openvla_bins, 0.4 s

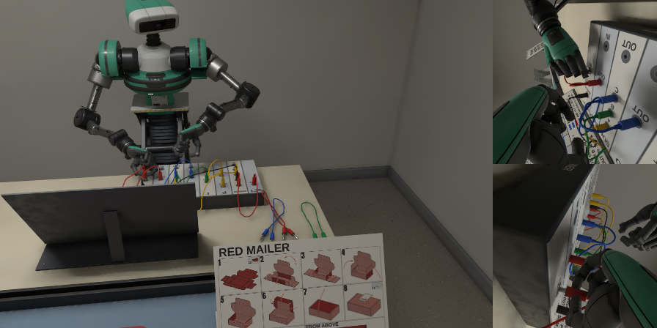R -394 49 1669, 14 83 -54, 99 -11 8, 1, tips 15 35 106, 20 57 108, 7 45 62, -10 43 56, -22 42 51. L -233 -24 1655, -3 94 -35, 100 2 -3, 14, tips 17 -26 107, 17 -67 108, 6 -43 74, -10 -40 66, -21 -39 60. Base. Camera 924, 0 -88 -48

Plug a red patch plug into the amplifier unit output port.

128 135 131 128 128 128 0 129 128 127 128 128 127 128 128 128 128 128 128 128 128 128 128 128 128 128 128 128 38 128 128 128 128 128 128 128 128 128 128 128 128 128 128 128 128 128 128
